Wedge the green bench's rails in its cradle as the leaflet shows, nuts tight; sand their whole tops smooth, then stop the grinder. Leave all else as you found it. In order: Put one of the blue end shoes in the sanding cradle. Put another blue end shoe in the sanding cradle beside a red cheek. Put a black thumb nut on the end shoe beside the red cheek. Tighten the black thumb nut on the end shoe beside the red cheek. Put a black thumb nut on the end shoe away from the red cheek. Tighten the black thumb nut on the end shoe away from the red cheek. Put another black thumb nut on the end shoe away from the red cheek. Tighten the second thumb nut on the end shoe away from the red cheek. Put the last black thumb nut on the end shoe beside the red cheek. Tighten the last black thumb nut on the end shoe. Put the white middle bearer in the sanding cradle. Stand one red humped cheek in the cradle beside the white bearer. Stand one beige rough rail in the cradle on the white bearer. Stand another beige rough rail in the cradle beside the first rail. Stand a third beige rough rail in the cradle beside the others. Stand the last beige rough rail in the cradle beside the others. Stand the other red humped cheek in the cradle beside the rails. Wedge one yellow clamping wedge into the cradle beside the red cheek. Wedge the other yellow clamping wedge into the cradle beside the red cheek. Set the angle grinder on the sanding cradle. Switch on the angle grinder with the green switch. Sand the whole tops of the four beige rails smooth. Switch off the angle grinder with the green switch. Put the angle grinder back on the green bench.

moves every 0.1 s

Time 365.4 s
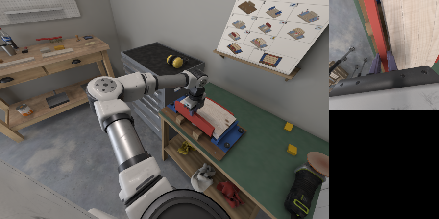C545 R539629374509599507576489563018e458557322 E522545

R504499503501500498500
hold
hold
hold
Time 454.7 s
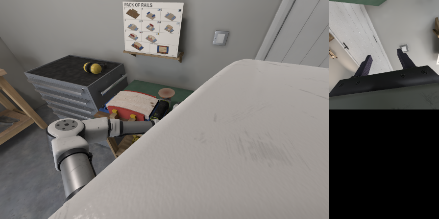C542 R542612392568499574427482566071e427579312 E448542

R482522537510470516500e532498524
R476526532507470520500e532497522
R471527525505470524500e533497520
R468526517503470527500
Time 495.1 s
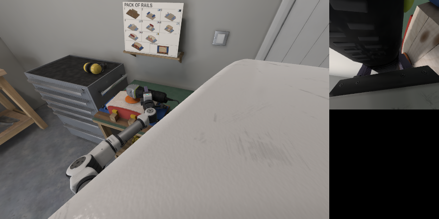C542 R468620432479501598498600499061e427617301 E448542

R489497503497499496500e496495499
R490497503e496496499
R489497503498500497500e496495499
R490497503498500497500e496494499
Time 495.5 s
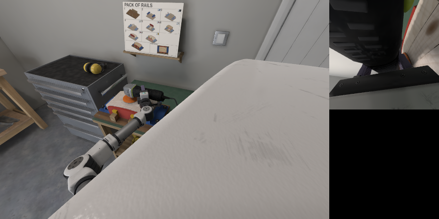C542 R463619434479502598501600498061e426616300 E448542

R489497503497499496500e496494499
R489497503e496494500
R489498503498500497500e496494500
R489497503498500497500e496494499
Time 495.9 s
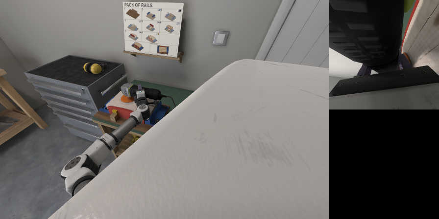C542 R458619436479504598503600497061e425615300 E448542

R489497503497499497500e497494500
R490497502497499497500e496494499
R491497503498500497500e496494499
R491497503498500496500e496494499
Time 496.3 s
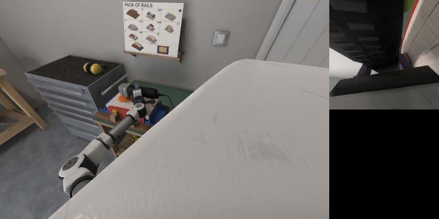C542 R453619437479506598506600495061e424614299 E448542

R490497503e497494500
R490498503498500496500e497494500
R491498504e496493499
R490498503498500496500e496493500
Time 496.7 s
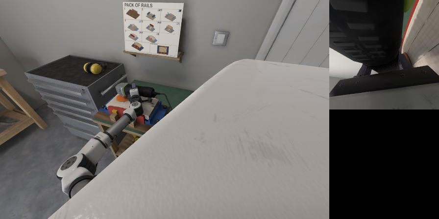C542 R448619439479507598508600495061e423612299 E448542

R491497503497500495500e496493499
R490498503e497493500
R489499503497500496500e496492499
R490499503e496492499
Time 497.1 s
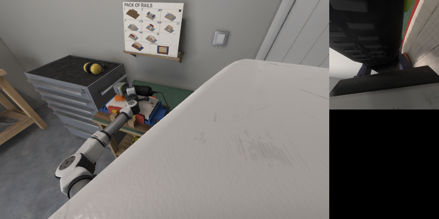C542 R444618441479508598511599494061e422611299 E448542

R490499503497500496500e496490501
R490499503497500496500e497491501
R489499503497499496500e498493501
R489499503e497491501
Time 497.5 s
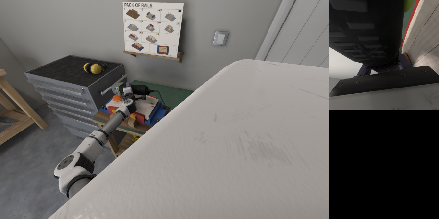C542 R438619443480510597514599493061e422610299 E448542

R490499503497500496500e496490501
R490499503e497491501
R490499502497500497500e497491501
R491499502497500496500e497490502
